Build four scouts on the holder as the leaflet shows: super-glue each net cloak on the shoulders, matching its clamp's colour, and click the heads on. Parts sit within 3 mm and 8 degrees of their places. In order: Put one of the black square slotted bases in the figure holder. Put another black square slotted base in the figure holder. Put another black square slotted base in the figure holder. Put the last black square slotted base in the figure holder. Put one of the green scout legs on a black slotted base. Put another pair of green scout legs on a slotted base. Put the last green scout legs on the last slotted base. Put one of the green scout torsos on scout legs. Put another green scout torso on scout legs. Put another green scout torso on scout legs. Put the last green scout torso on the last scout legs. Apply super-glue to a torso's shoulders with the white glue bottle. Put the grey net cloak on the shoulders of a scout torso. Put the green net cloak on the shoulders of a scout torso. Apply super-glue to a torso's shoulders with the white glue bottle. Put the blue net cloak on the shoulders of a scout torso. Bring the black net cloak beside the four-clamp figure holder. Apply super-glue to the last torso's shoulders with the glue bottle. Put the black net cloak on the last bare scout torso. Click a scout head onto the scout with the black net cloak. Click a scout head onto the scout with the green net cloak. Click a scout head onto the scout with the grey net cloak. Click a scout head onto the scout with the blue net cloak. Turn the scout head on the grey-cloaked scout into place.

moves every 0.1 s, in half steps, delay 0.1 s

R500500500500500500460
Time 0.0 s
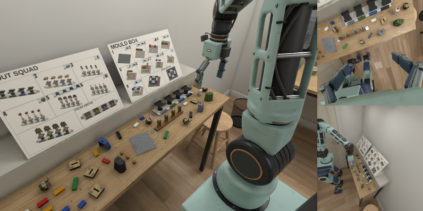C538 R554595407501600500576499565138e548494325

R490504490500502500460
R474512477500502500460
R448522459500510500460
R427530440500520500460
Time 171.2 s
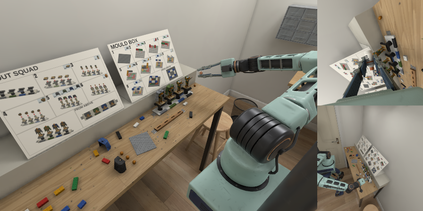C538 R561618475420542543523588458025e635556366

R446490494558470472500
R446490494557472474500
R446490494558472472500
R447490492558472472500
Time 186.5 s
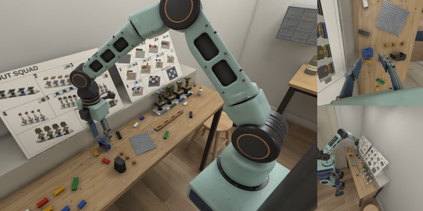C538 R439637367501600500588499453062e511518358

hold
R499502502
R497506508500502500500
R495514511500504500500
R495520511500506500500
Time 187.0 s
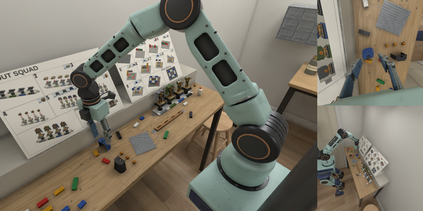C538 R439637368500600500588500453062e511519359

R494524508
R497530505e491516513
R499530502
R502520501
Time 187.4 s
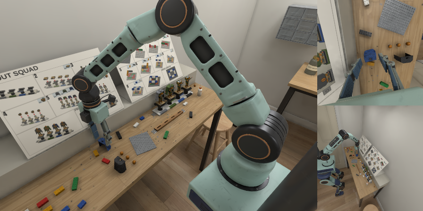C538 R438643369500600500587500450062e509522361

R500512500
R500508500
hold
hold
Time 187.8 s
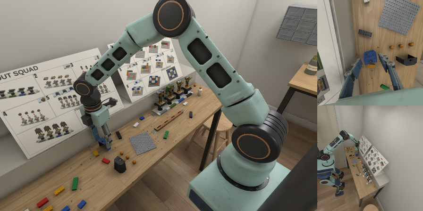C538 R438646370500600500587500450062e508523362

R500500500500500500476
hold
hold
hold
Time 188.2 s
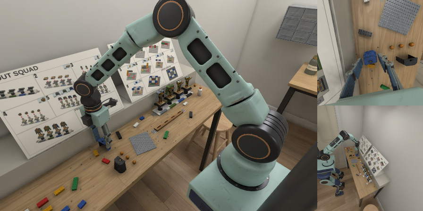C538 R438647370500600500587500450057e507523362

hold
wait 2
R500500500500500500490
hold
hold
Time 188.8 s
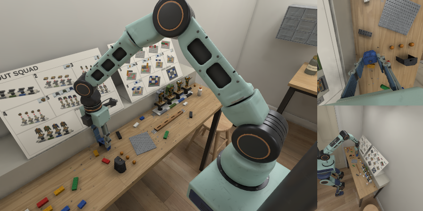C538 R438647370500600500587500450045e507523362

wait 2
R500490500
R500478500
R503462502500498500500
R509446509500494500500
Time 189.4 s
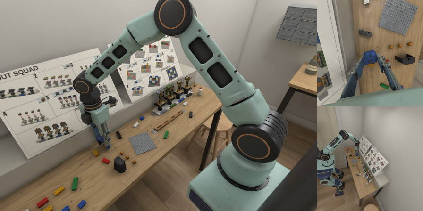C538 R438643370500600500587500450045e508522361

R523426526500484500500
R542416544500474500500
R560422564498468499500
R569438575498466499500e573472521
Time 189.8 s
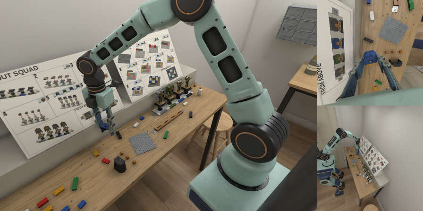C538 R445627377499600501593501463045e518514360

R575452584498466499500e572478523
R580462588500466500500e567482520
R583472587500466500500
R582478589501466498500
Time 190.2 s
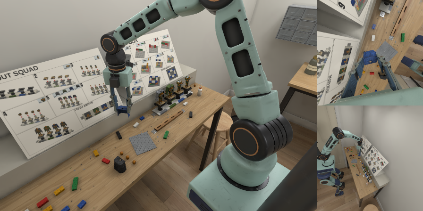C538 R461617394499600500599501488045e533509364

R582480589501466498500
R580480588501466498500
R582480592501464498500e551504525
R582482589500466500500
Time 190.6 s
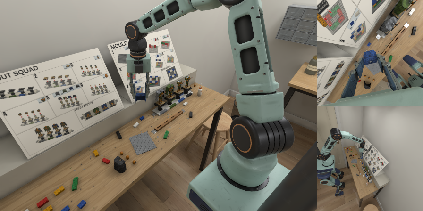C538 R480613414500600500599500514045e545507368

R582482589500466500500
R582480589501466498500
R580480588501466498500
R584480590503466500500e543522530
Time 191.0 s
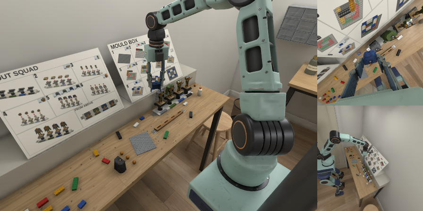C538 R498608433500600500592500539045e555509373

R582484589502466501500
R584486590500466500500
R582494589501468498500
R579502586503470500500
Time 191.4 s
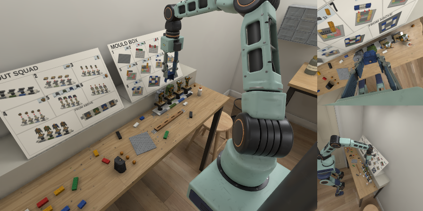C538 R516605452500600499579501561045e564515381

R567520571503478500500
R549536552501488498500
R524542529
R504540508e511514512
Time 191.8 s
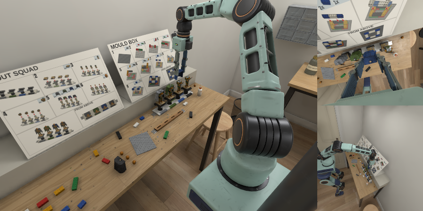C538 R529610466500600499570500572045e568524389

R498534499502500501500e510508507
R500524500
R500512500
R498504499
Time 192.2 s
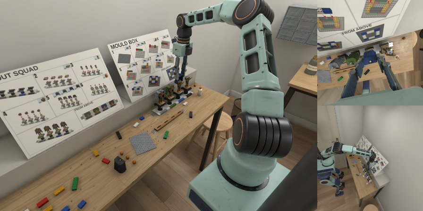C538 R529616466500600500570500572045e569526391

hold
hold
R500516500
R501532498
R501532498
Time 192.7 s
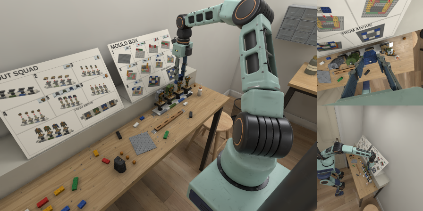C538 R529618466500600500570500572045e570527391

R500520500
R500514500
R500514500
R500516500
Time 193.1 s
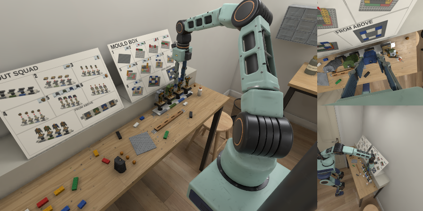C538 R529623466500600500570500572045e570528392

R500516500
R500512500
hold
hold
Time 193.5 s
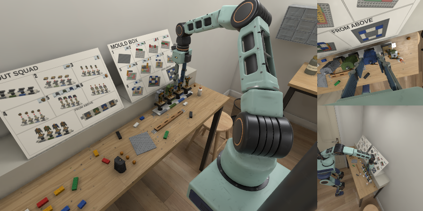C538 R529626466500600500570500572045e570529393

hold
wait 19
R500498500
R500492500
R500492500
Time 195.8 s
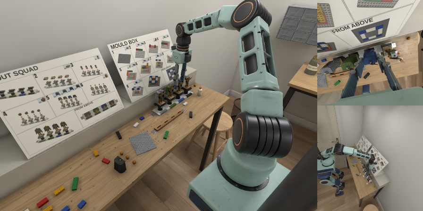C538 R529625466500600500570500572045e570529393

hold
hold
hold
R500494500
R500484500
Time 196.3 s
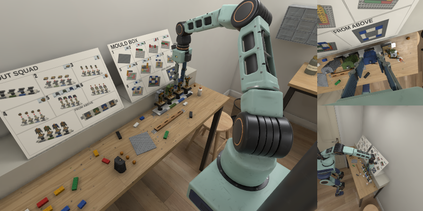C538 R529625466500600500570500572045e570528392

R500466500
R500454500500498500500
R500466500
hold
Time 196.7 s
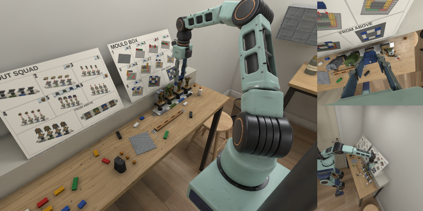C538 R529618466500600500569500572045e569526391

hold
hold
R500526500498500496500
R499546502496498492500e490528522
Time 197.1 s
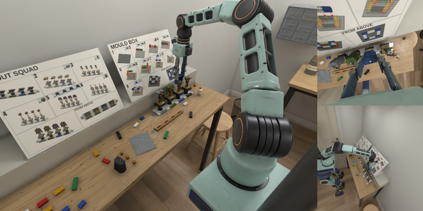C538 R529617466500600500569500572045e569526390

R499542502
R500522500
R500514500
R500518500
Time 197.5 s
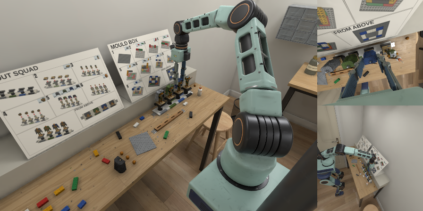C538 R529624466503600498568499573045e568530394

hold
hold
R500506500
hold
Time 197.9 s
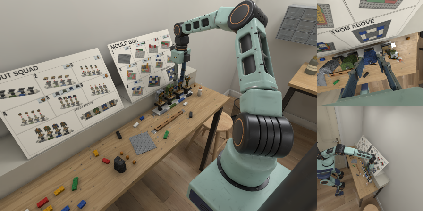C538 R529626466503600498568499573045e568531394

hold
hold
R500508500
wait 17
R500506500
R500498500
R500492500
R500492500
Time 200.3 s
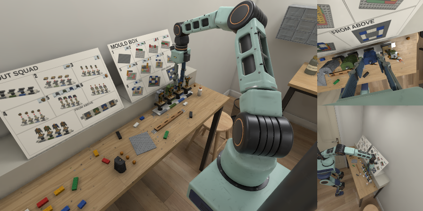C538 R529625466503600498568499573045e568531394

hold
hold
hold
R498504499
R500508500
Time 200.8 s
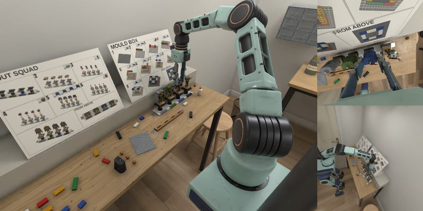C538 R529625466503600498568499573045e568530394

R500508500
R500506500500500500510
hold
R500504500
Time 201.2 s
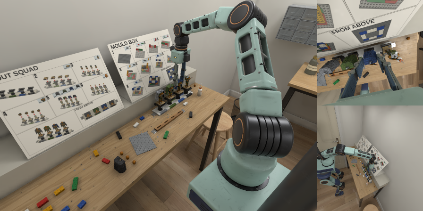C538 R529626466503600498568499573051e568531394

hold
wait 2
R500492500
R500482500
R500470500
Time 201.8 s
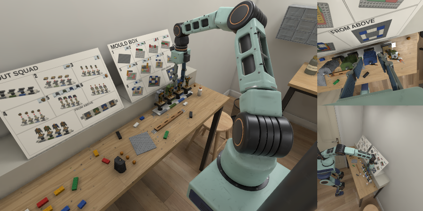C538 R529626466503600498568499573055e568531394

R498464496500500500507
R487462476500496500500
R474464453500488500500
R461474424500474500500e505456462
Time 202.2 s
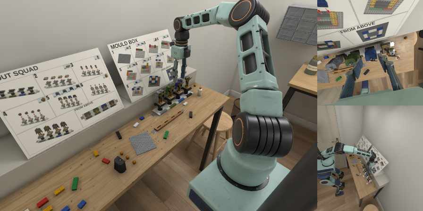C538 R528619464503600498568499574061e567527391

R448488403499462502500e505454457
R443500392497456500500e503456458
R442506391497454500500
R444512395499456502500
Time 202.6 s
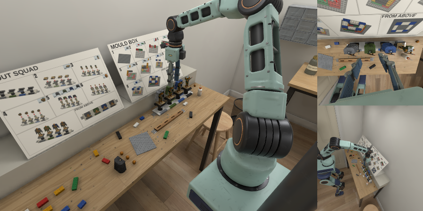C538 R519615448503600499551500586062e568516382

R444514395498456503500
R443512392496454502500
R442512394497454500500e488484479
R441514393499454502500e485488483
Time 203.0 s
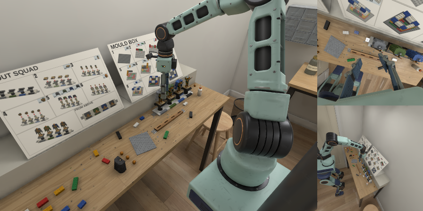C538 R505618422502600499515501599062e566510374

R444514395499456502500e483490486
R443514392499456502500
R442514394498456503500
R442514394498456503500
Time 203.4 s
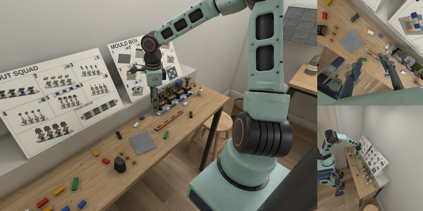C538 R492621399502600500481500598062e561507370

R443514392499454502500
R442514394499454502500e457508506
R442516394499454502500e450514512
R446518396499456502500e444518510
